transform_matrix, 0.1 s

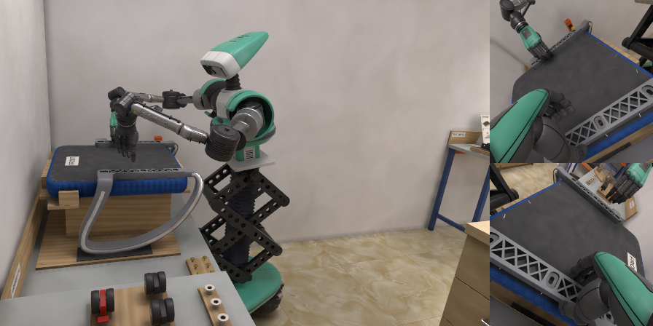R 497 -190 270, -5 -9 -99, -2 100 -9, 34, tips 15 22 124, 20 71 125, 4 71 125, -13 71 121, -28 67 109. L 493 208 327, -7 8 -99, 2 100 8, 57, tips 15 -11 124, 21 -83 125, 4 -82 125, -12 -83 122, -27 -85 109. Base. Camera 612 1533 739, -37 -88 -30, -93 35 10
right matrix: -0.998 -0.016 -0.054 0.497 -0.011 0.996 -0.088 -0.190 0.055 -0.087 -0.995 0.270; gripper: 0.034; thumb: 0.015 0.022 0.124; index: 0.020 0.071 0.125; middle: 0.004 0.071 0.125; ring: -0.013 0.071 0.121; little: -0.028 0.067 0.109
left matrix: -0.997 0.018 -0.070 0.493 0.012 0.997 0.077 0.208 0.071 0.076 -0.995 0.327; gripper: 0.057; thumb: 0.015 -0.011 0.124; index: 0.021 -0.083 0.125; middle: 0.004 -0.082 0.125; ring: -0.012 -0.083 0.122; little: -0.027 -0.085 0.109
base: 0.000 0.000 0.000

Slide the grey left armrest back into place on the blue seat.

right matrix: -0.998 -0.016 -0.054 0.496 -0.011 0.996 -0.088 -0.190 0.055 -0.087 -0.995 0.269; gripper: 0.020; thumb: 0.015 0.030 0.122; index: 0.020 0.066 0.124; middle: 0.004 0.069 0.124; ring: -0.013 0.070 0.121; little: -0.028 0.068 0.110
left matrix: -0.997 0.018 -0.069 0.493 0.012 0.997 0.076 0.209 0.070 0.075 -0.995 0.327; middle: 0.004 -0.083 0.125; little: -0.027 -0.084 0.109
